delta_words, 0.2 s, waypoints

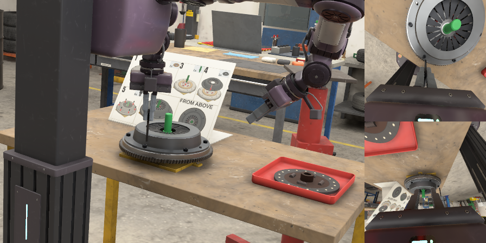R 218 309 1338, -59 71 39, -55 0 -84, 30. L -62 346 1402, 0 100 0, 100 0 2, 5. Base. Camera 1296, 2 24 97, 100 -9 0

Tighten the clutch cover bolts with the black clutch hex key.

R right 0 L left 14 away 7 tipaway 0 close 5 B500500500
